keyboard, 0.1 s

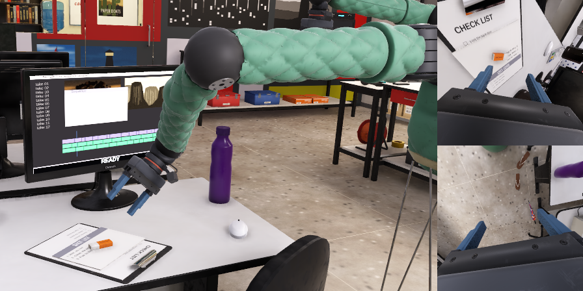R 352 131 1892, 0 100 0, -89 0 -46, 110. L -232 515 1309, -57 72 -40, -58 -69 -42, 72. Camera 1377, 1 25 97, 100 -5 0

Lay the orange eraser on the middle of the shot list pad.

L> d3 r19 w2 z6
